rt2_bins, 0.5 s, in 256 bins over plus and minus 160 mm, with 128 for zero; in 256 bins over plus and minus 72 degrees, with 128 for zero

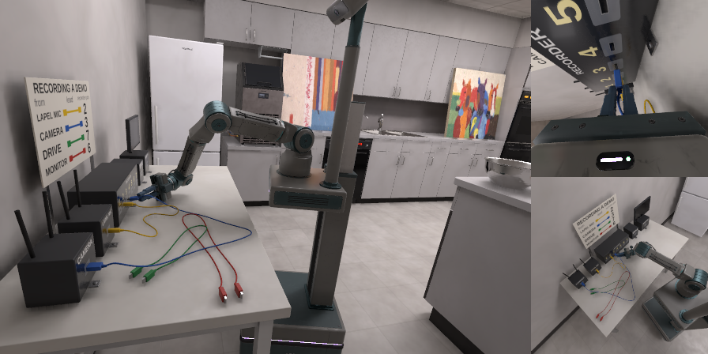R 659 245 57, 44 89 -13, -19 -5 -98, 10. Base. Camera 212 1207 470, -2 -96 -29, -100 -1 8

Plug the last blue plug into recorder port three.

0 134 129 127 128 128 128 255 128 128 128
